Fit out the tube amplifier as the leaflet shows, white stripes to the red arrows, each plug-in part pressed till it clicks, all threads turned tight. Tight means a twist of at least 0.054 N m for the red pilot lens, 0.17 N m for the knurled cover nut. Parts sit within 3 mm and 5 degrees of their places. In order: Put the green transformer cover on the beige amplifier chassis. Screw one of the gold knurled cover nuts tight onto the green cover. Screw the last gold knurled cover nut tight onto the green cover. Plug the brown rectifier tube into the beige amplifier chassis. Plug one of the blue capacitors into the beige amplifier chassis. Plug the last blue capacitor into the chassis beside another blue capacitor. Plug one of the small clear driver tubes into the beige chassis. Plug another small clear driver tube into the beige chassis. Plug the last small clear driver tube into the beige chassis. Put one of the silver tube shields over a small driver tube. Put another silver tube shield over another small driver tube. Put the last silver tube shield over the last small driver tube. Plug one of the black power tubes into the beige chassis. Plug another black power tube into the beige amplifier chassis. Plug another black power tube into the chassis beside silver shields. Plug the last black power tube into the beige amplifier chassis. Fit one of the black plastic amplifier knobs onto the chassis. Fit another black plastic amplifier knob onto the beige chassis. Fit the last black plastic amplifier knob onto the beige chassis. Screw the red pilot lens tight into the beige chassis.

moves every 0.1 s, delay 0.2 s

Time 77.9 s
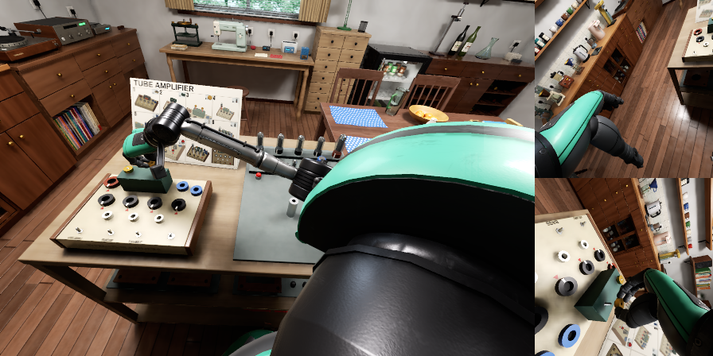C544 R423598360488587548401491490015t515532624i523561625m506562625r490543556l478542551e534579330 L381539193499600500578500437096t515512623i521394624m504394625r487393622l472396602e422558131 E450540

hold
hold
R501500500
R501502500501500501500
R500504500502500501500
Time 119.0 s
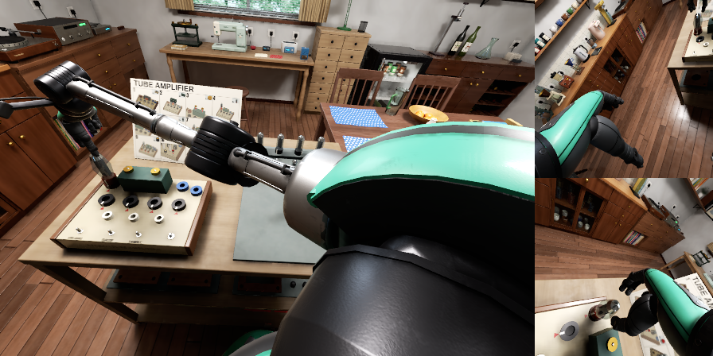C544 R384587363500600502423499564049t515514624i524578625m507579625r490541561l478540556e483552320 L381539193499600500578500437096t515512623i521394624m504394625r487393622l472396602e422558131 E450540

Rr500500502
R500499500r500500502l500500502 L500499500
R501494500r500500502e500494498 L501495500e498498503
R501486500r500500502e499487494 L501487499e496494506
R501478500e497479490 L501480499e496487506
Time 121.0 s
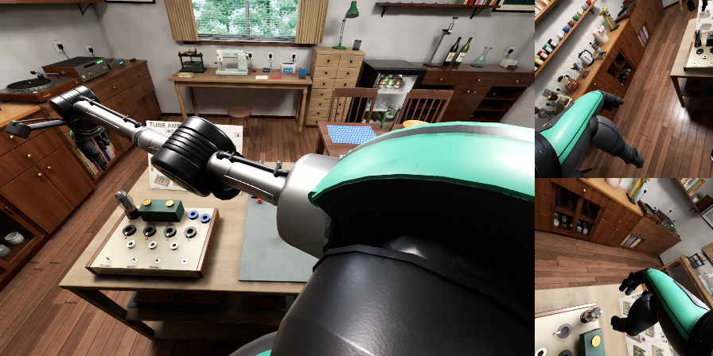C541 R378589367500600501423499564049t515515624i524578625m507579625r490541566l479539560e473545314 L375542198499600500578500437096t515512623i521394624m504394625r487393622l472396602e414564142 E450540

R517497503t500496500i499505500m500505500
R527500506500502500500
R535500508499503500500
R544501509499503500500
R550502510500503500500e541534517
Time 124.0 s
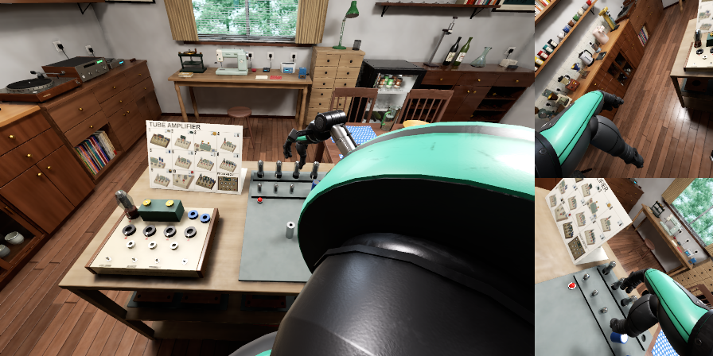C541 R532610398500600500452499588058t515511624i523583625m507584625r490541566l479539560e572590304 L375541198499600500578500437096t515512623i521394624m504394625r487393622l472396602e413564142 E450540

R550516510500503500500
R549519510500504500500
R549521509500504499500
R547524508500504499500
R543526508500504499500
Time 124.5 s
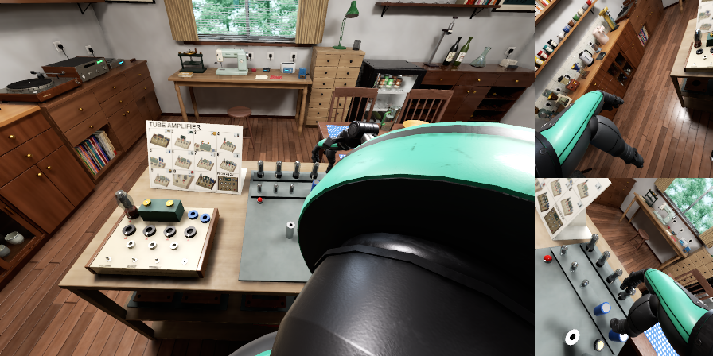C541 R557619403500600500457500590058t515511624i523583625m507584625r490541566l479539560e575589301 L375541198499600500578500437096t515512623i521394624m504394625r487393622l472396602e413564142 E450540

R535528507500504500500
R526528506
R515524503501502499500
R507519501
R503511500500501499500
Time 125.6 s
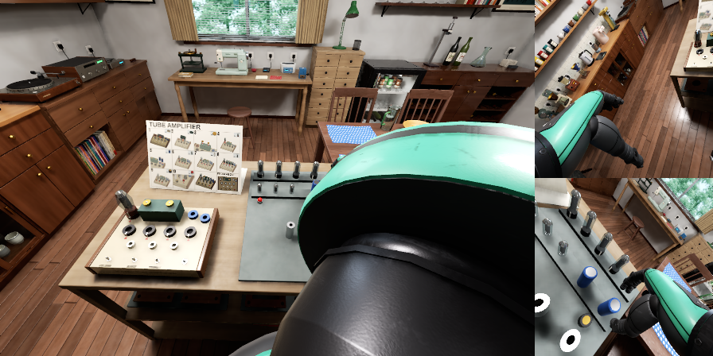C541 R574636406500600500463500593058t515511624i523583625m507584625r490541566l479539560e575589302 L375541198499600500578500437096t515512623i521394624m504394625r487393622l472396602e413564142 E450540

R499520501t500506500i500495500m500495500
R500521501t500504500i500495500m500495500
R500516500t500504500i500495500m500495500
R500510499i500495500m500495500
Rt500503500i500495500m500495500
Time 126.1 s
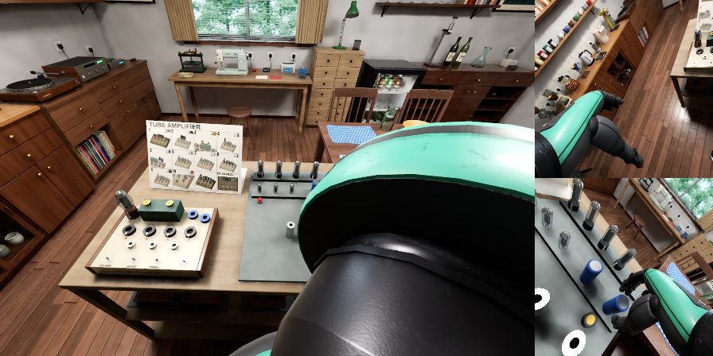C541 R574646406500600500463500593042t515518624i523575625m507576626r490541566l479539560e572590303 L375541198499600500578500437096t515512623i521394624m504394625r487393622l472396602e413564142 E450540

R500501500t500503500i500496500m500494500
Rt500503500i500495500m500494500
Rt500504500i500496500m500494500
Rt500504500i500496500m500494500
Rt500504500i500495500m500494500
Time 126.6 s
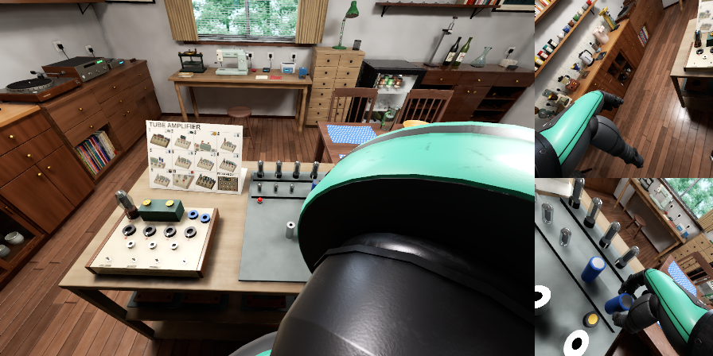C541 R574647406500600500463500593030t515523624i523568625m507567626r490541566l479539560e572590303 L375541198499600500578500437096t515512623i521394624m504394625r487393622l472396602e413564142 E450540

Rt500499500m500500499
Rt500507499i500498499m499496498
R500496499t502521494i499492497m499490495r500500498l500500498
R500492500t502528491i499489496m499486495r500500497l501500497
R500486500t502526492
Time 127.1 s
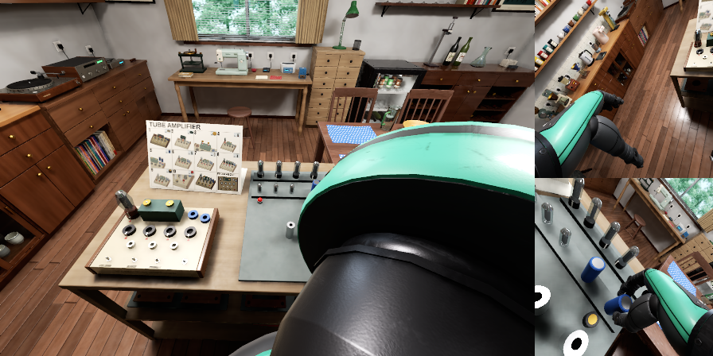C541 R574646406500600500463500593026t515524624i523565625m506565625r490541566l479539560e572590303 L375541198499600500578500437096t515512623i521394624m504394625r487393622l472396602e413564142 E450540

R499481500i498488496r500500497l501501497
R495476497t502526491i498487496m500486494r500500497
R489473492t503530489i498486495m500484493l501500498
R478474484500501500500t503533487i498484495m500483492r500500497l500500498
R468476479t503535486i497483494m499482492l500500498
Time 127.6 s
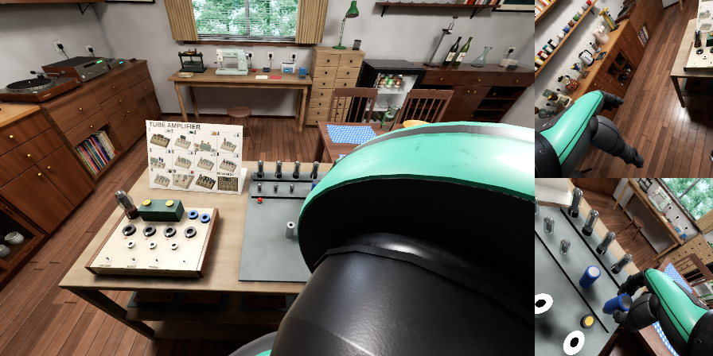C541 R570634404500600500463500593024t516526624i524565625m507564625r490541561l479539555e575590300 L375541198499600500578500437096t515512623i521394624m504394625r487393622l472396602e413564142 E450540

R461479476499501501500r500501497l500500498
R457483475499502501500l500501498
R454486475
R452489476r500501498l500501499
R451491477499501501500
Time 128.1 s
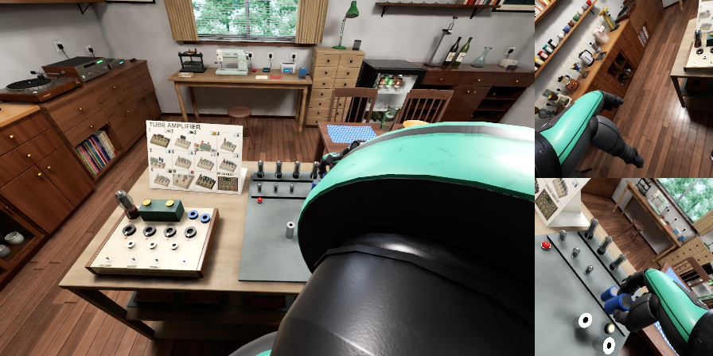C541 R551625392500600500466500594024t515526624i524565625m506564625r490541557l478540552e573595289 L375541198499600500578500437096t515512623i521394624m504394625r487393622l472396602e413564142 E450540

R451492478
R450493480500501500500r500501499l500501499
R449494481500501500500
R449495482499502501500
R449495484
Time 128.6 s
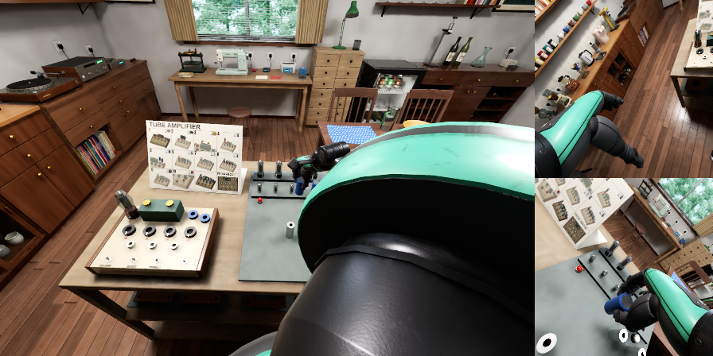C541 R524621380500600500468500595024t515526624i524565625m506564625r490543556l478542551e566600285 L375541198499600500578500437096t515512623i521394624m504394625r487393622l472396602e413564142 E450540

R449496485500501500500
R448497486500501500500
R447498487
R447499488500501501500
R448500490
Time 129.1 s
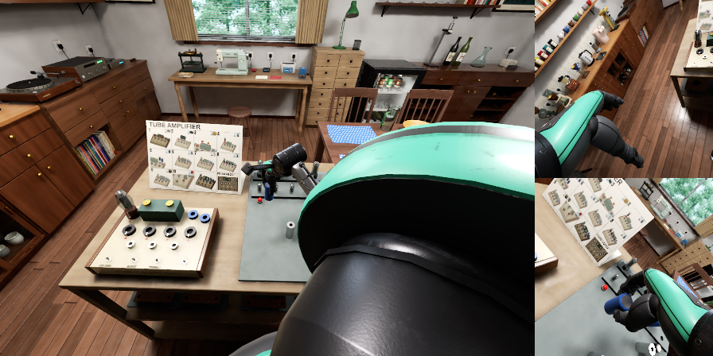C541 R496619372500600500471500596024t515526624i524565625m506564625r490543556l478542551e555604290 L375541198499600500578500437096t515512623i521394624m504394625r487393622l472396602e413564142 E450540

R447501491499501500500
R447502492499502500500
R447503494
R447504495500501501500
R447504496e467494514
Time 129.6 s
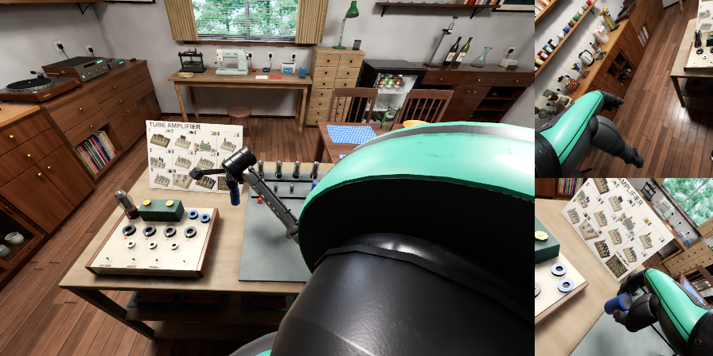C541 R467620367500600499474501597024t515526624i524565625m506564625r490543556l478542551e536605296 L375541198499600500578500437096t515512623i521394624m504394625r487393622l472396602e413564142 E450540

R447507498500501501500e470491518
R450509500500502501500e472488520
R457511501e476488517
R466512502500501500500e478490510
R477514502e485495504
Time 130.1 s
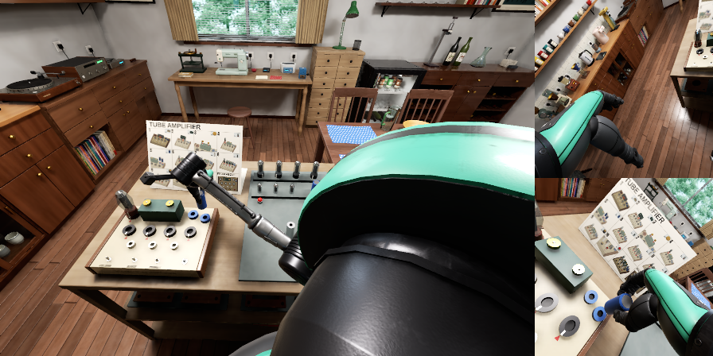C541 R438625366500600500477500597024t515526624i524565625m506564625r490543556l478542551e519600305 L375542198499600500578500437096t515512623i521394624m504394625r487393622l472396602e413564142 E450540

R487513501e494497504
R495508500e501498503
Re502499502
R501500500500500501500
hold
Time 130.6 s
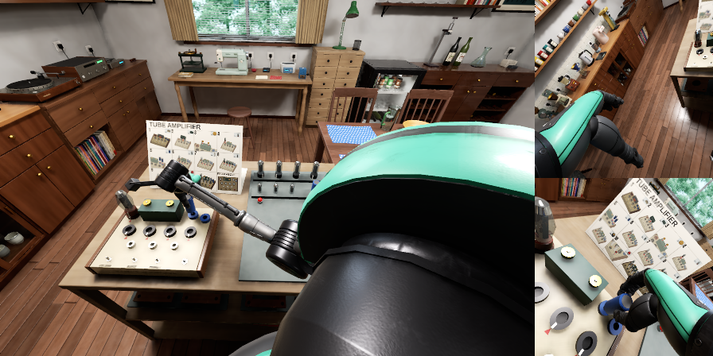C541 R433629366500600500477500597024t515526624i524565625m506564625r490543556l478542551e515598307 L375541198499600500578500437096t515512623i521394624m504394625r487393622l472396602e413564142 E450540

R500500500
R500502501500500499500
R500504501
R499505501501500499500
R499505501501500499500
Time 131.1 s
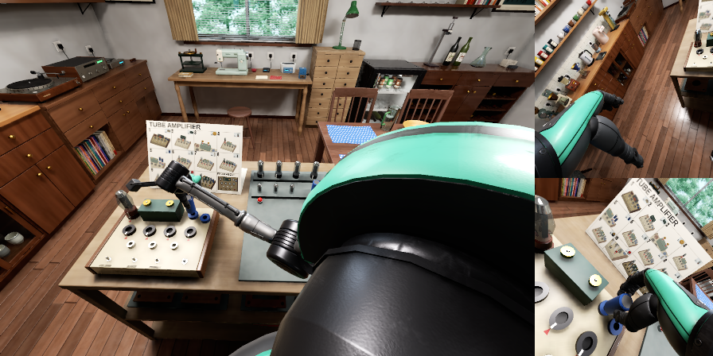C541 R433630367501600500477500597024t515526624i524565625m506564625r490543556l478542551e515598307 L375541198499600500578500437096t515512623i521394624m504394625r487393622l472396602e413564142 E450540

R499505501500500499500
R500505501
R500504500
R500504500
R500505500
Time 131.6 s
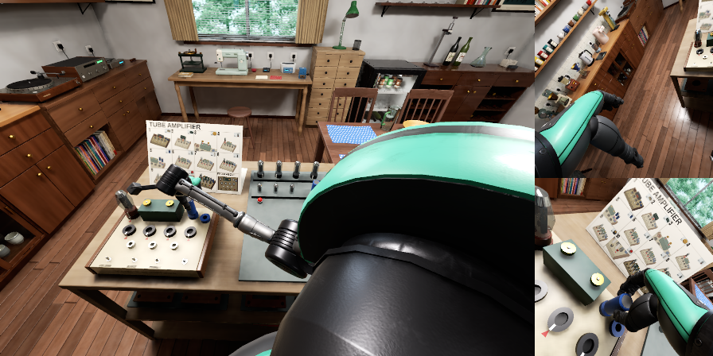C541 R432633367502600500477500597024t515526624i524565625m506564625r490543556l478542551e514598307 L375541198499600500578500437096t515512623i521394624m504394625r487393622l472396602e413564142 E450540

R501507500
R501508500
R501508500
R501510500
R501511500
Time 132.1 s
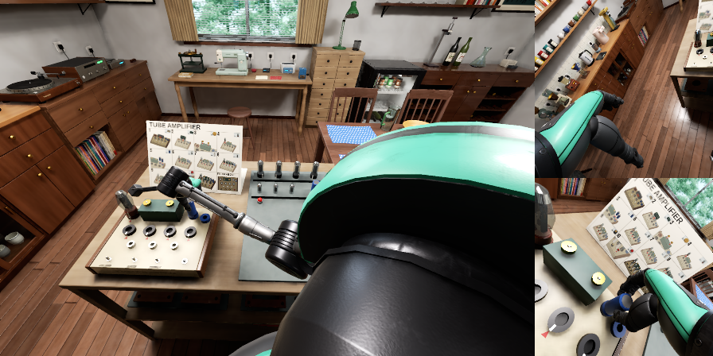C541 R432634367501600501477500597023t515526624i524565625m506564625r490543556l478542551e514598307 L375541198499600500578501437096t515512623i521394624m504394625r487393622l472396602e413564143 E450540

R501513500
R501514500
R501513500
R501515500
R501516500
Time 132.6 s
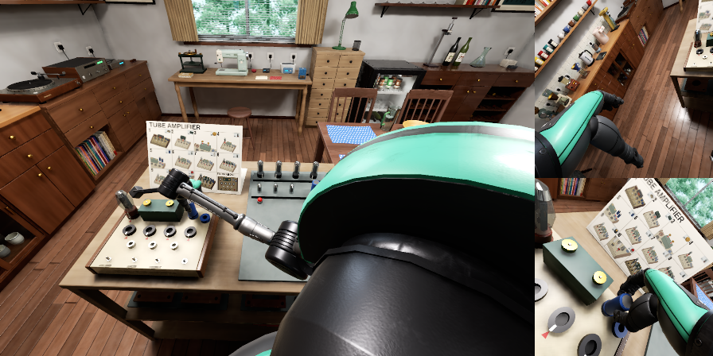C541 R432635368501600501477499597023t515526624i524564625m506564625r490543556l478542551e514598307 L375541198499600500578501437096t515512623i521394624m504394625r487393622l472396602e413564143 E450540

hold
hold
R501508500t502520494i499491497m500490496
R501501499t500502500i500499500m500499500
R501500500t500499500i500501500m500501500
R501499500t500499500i499501500m500501500
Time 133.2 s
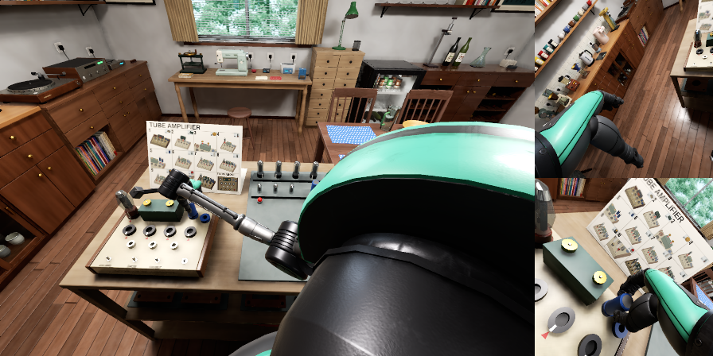C541 R432635368501600501477500597024t515526624i524564625m506565625r490543556l478542551e514598307 L375541198499600500578501437096t515512623i521394624m504394625r487393622l472396602e413564143 E450540

R501493499t500499500i500502500m500502500
R501484499t500498500i500503500m500502500
R503473501t500494500i500508500m500508500r500498502l500499501
R508468503500501500500t500490500i500516500m500515500r500498506l501498505
R522470507500502500500t500489500m500515500r500498505l500499504
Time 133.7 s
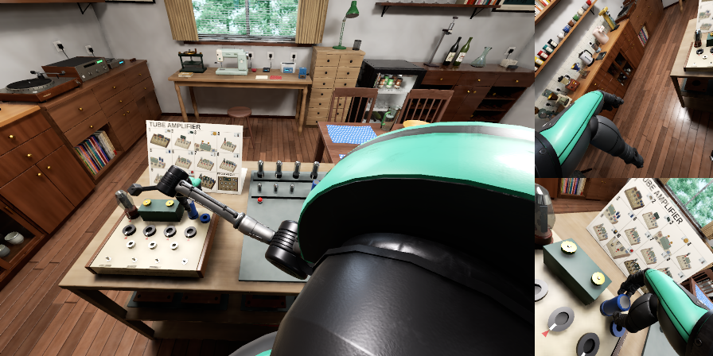C541 R433629367502600500477500597033t515521624i524570625m506569625r490542556l478542551e514598307 L375541198499600500578500437096t515512623i521394624m504394625r487393622l472396602e413564142 E450540

R536475512500502500500i500508500m501509500r499501505l500499503
R546483515500503500500r500500505l501499504
R550490516500503500500l501499504
R551496517500503500500r500499503e537501503
R551498517500503499500l500500502
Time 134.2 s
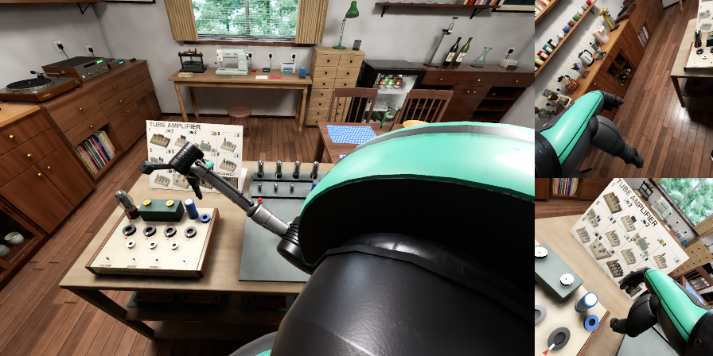C541 R449618373501600501481500598058t515511624i524583625m507583625r490541564l479539557e526599309 L375541198499600500578500437096t515512623i521394624m504394625r487393622l472396602e413564142 E450540

R550500517500503500500
R550502516500503500500
R551504516500503500500
R551505517500503500500
R551506517500503499500
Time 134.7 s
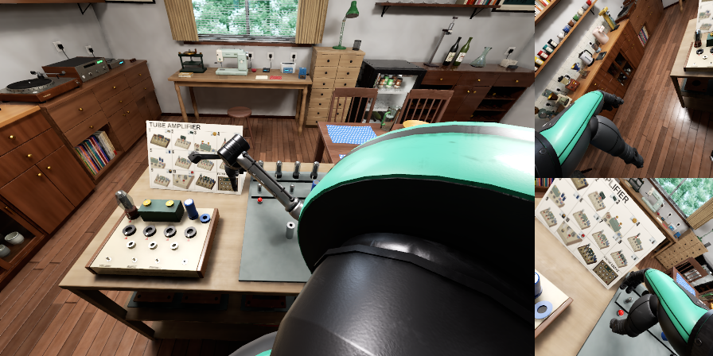C541 R477618382501600501487500599058t515510624i524583625m507583625r490540566l479539560e546599308 L375542198499600500578500437096t515512623i521394624m504394625r487393622l472396602e413564142 E450540

R550506516500503499500
R550507516500503500500
R550508516500503500500
R550509516500503500500
R550510516500503500500
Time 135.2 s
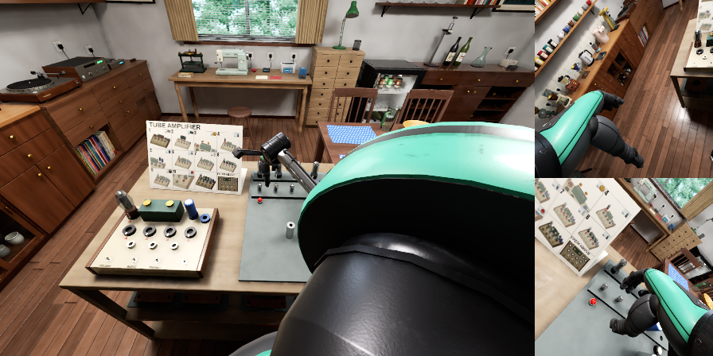C541 R504622391501600500492500600058t515510624i524583625m507583625r490540566l479539560e559598303 L375542198499600500578500437096t515512623i521394624m504394625r487393622l472396602e413564142 E450540

R550511516500503500500
R550512516501503500500
R549513516501503500500
R547514515500503499500
R542514513500503499500
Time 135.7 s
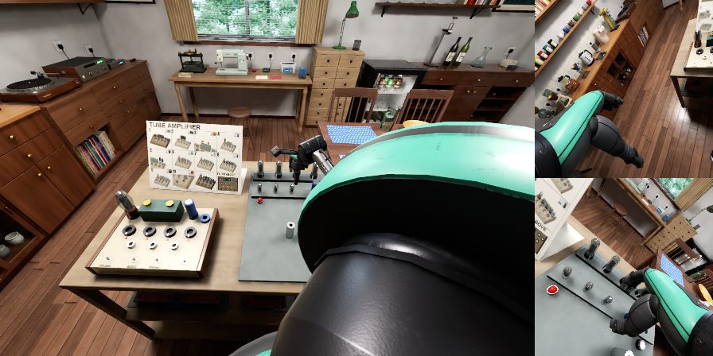C541 R532628400500600500497500600058t515510624i524583625m507583625r490540566l479539560e567595299 L375542198499600500578500437096t515512623i521394624m504394625r487393622l472396602e413564142 E450540

R535513511501503500500
R525513508
R516512505
R508507502
hold
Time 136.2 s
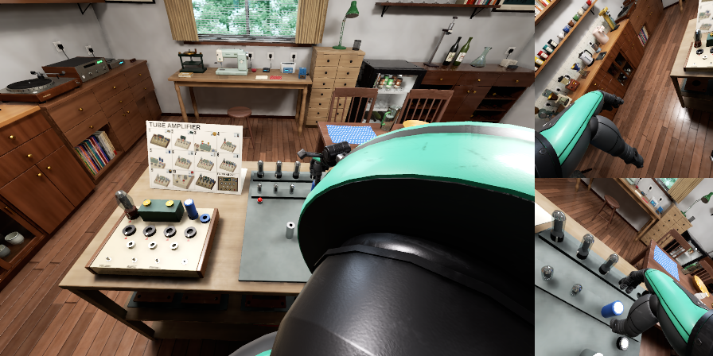C541 R550636406500600500501500600058t515510624i524583625m507583625r490540566l479539560e570593300 L375542198499600500578500437096t515512623i521394624m504394625r487393622l472396602e413564142 E450540

hold
hold
hold
R500507500t500503500i499497500m500497500
R501515500t500506500i499494500m500495500
R501519500m500495500
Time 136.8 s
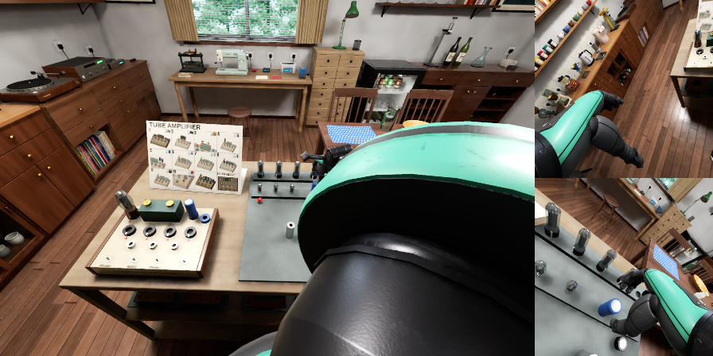C541 R551638407500600500501500600057t515511624i524583625m507583625r490540566l479539560e570594299 L375542198499600500578500437096t515512623i521394624m504394625r487393622l472396602e413564142 E450540

R501520500t500505500i500495500m500495500
R500516500t500504500i500495500m500495500
R500510500t500504500m500495500
Rt500504500i500496500m500495500
Rt500504500i500496500m500495500
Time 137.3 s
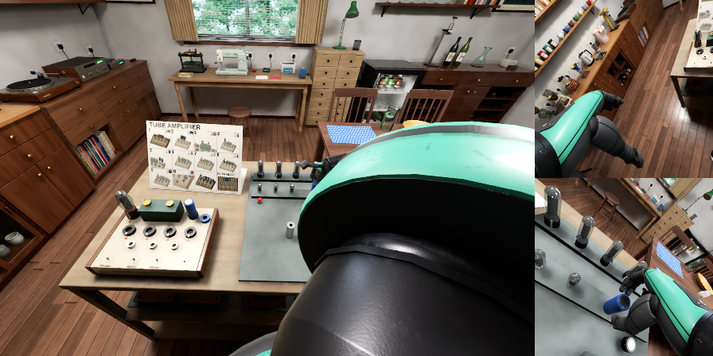C541 R552646406500600500501500600043t515518624i523575625m507575625r490540566l479539560e568595299 L375542198499600500578500437096t515512623i521394624m504394625r487393622l472396602e413564142 E450540

Rt500504500i500496500m500495500
Rt500504500i500496500m500495500
R500500500t500504500i500496500m500495500
Rt500504500i500496500m500495500
Rt500501500i500496500m500499500
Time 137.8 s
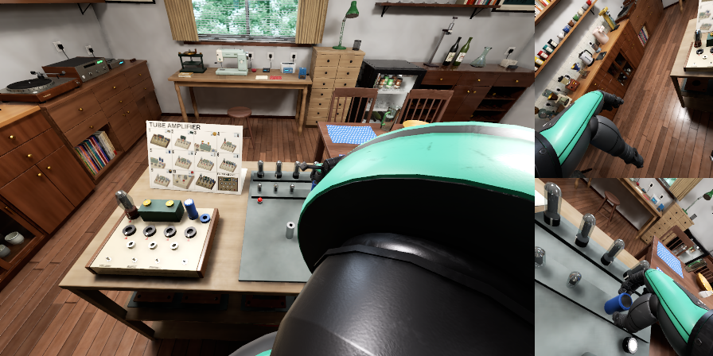C541 R552647407500600500501500600030t515523624i523569625m507568626r490540566l479539560e568595299 L375542198499600500578500437096t515512623i521394624m504394625r487393622l472396602e413564142 E450540

R500499500t500506499i500498500m500496499e503498501
R500496500t502520495i499492498m499490496r500500498l500500498
R500492500t503533488i498486495m499484493r500500497l501500497
R500486500t504535486i498483494m499483492
R499481500t503535486i498481494m499481492r500500497l501501497
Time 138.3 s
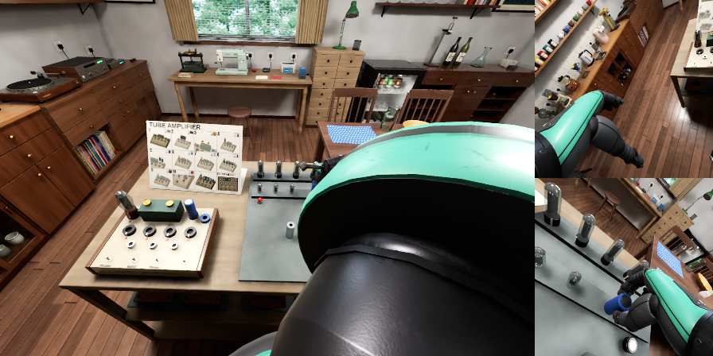C541 R552646406500600500501500600025t515526624i524566625m506565626r490540565l478539559e569594299 L375542198499600500578500437096t515512623i521394624m504394625r487393622l472396602e413564142 E450540

R493478497r500500497
R484477494l500500498
R473479489499499500500t503535485r500500497l500500498
R462481485499498500500
R455485483r500501497l500501498
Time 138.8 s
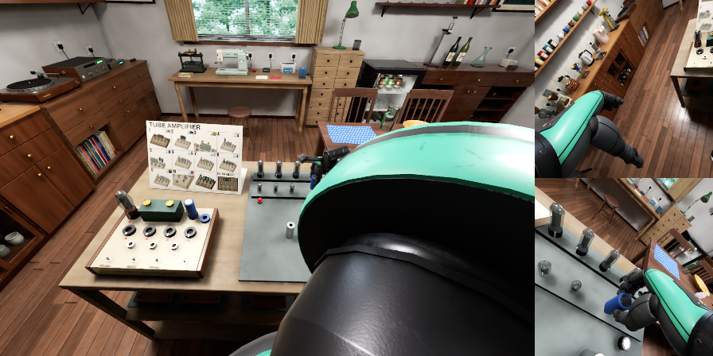C541 R547635405500600501501499600023t515527624i525565625m505564625r490540561l479540555e569594298 L375542198499600500578500437096t515512623i521394624m504394625r487393622l472396602e413564142 E450540

R452488482500499500500
R451490481500498500500
R451492480i496481493r500501499l500501498
R451493480499498501500e487505504
R451494481
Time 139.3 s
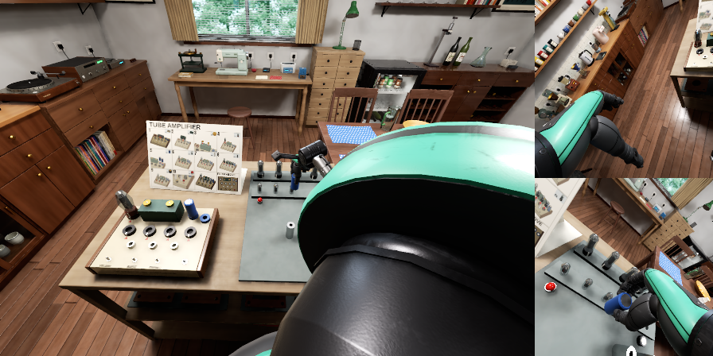C541 R522628395501600501498499600023t516527624i525566626m505564625r490541558l478541552e563598297 L375542198499600500578500437096t515512623i521394624m504394625r487393622l472396602e413564142 E450540

R451495481r500501499
R451496481500498500500
R451497481
R451497481499498500500
R451498480499498501500
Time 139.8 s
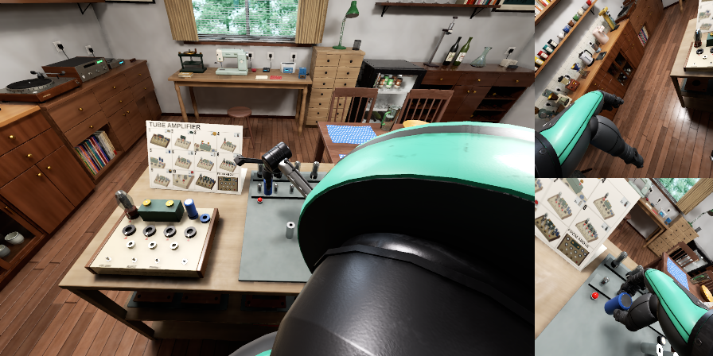C541 R496625384500600500495500600023t516527624i523566626m504564625r490542556l478541551e552601300 L375541198499600500578500437096t515512623i521394624m504394625r487393622l472396602e413564142 E450540

R451499480
R451500480500499500500
R451501481500498500500t502534486m501483492r499501499
R451502481
R453503481500498501500
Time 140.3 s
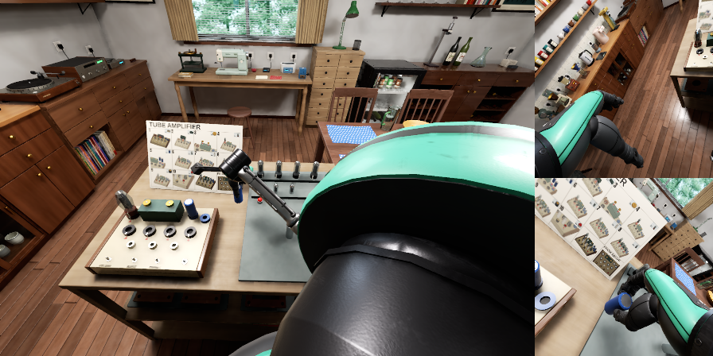C541 R466625372500600500493500600023t516527624i523566626m505564625r490542556l478541551e536603301 L375541198499600500578500437096t515512623i521394624m504394625r487393622l472396602e413564142 E450540

R459505483e474498501
R467506487
R477507491
R485508494
R493505497500499500500
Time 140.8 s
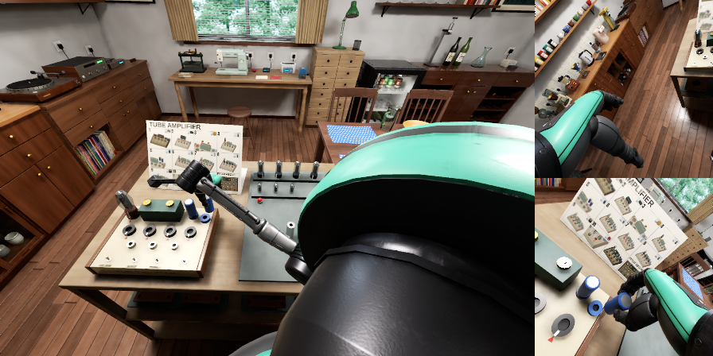C541 R447627364500600500491500600023t515527624i523566626m506564625r490543556l478541551e522603301 L375542198499600500578500437096t515512623i521394624m504394625r487393622l472396602e413564142 E450540

R499501499
hold
hold
R500500500
R500502500
